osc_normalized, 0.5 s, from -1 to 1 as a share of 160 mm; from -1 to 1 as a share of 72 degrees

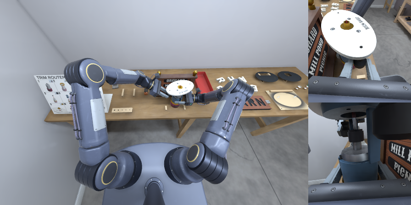R 503 -198 87, 11 99 -3, 99 -11 0, 77. L 480 -117 167, -16 -81 -57, -98 20 -1, 30. Base. Head -3 56. Camera 44 -6 728, 55 -3 -83, -6 -100 0

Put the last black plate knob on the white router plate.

[0.000, 0.000, 0.000, 0.000, 0.000, 0.000, -0.22, -0.008, -0.033, 0.045, 0.003, -0.002, 0.028, 0.99, 0.000, 0.000, 0.000, 0.000, 0.000]
